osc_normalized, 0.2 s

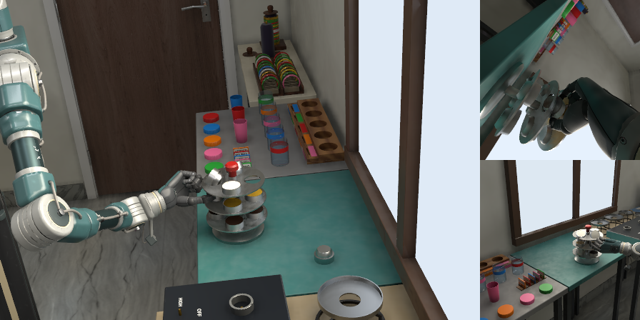R 478 -228 925, 88 -46 7, 46 89 7, 27, tips 16 17 124, 15 75 125, 7 45 63, -10 42 56, -22 42 51. Base. Camera 125 -1631 1745, 26 85 -46, 94 -34 -9

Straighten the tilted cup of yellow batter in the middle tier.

[0.000, 0.006, -0.005, -0.074, -0.106, -0.001, 0.75, 0.000, 0.000, 0.000, 0.000, 0.000, 0.000, 0.000, 0.000, 0.000, 0.000, 0.000, 0.000, 0.000, 0.000, 0.000, 0.000, 0.000, 0.000]
